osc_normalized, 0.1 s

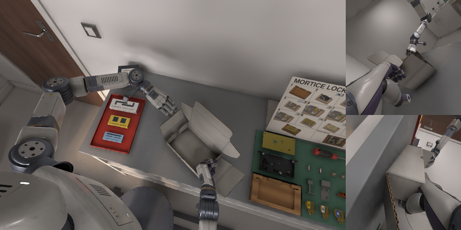R 493 -151 56, 93 -7 -36, 9 99 6, 0, tips 14 39 124, 17 50 125, 6 45 63, -10 43 56, -22 42 51. L 523 157 112, 15 -50 -85, 17 86 -47, 47, tips 15 -16 125, 21 -77 126, 4 -79 126, -12 -78 122, -27 -80 110. Base. Camera 246 -159 946, 31 31 -90, 65 -76 -4

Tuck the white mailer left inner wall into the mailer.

[0.000, 0.000, 0.000, 0.000, 0.000, 0.000, 1.00, 0.000, 0.000, 0.000, 0.000, 0.000, 0.000, 0.000, 0.000, 0.000, 0.000, 0.000, 0.000, 0.000, 0.000, 0.000, -0.010, -0.095, 0.011, -0.012, -0.004, 0.001, -0.09, -0.001, 0.010, 0.000, 0.000, -0.008, 0.000, 0.000, -0.009, 0.000, 0.000, -0.007, 0.005, 0.000, 0.000, 0.000, 0.000, 0.000, 0.000]
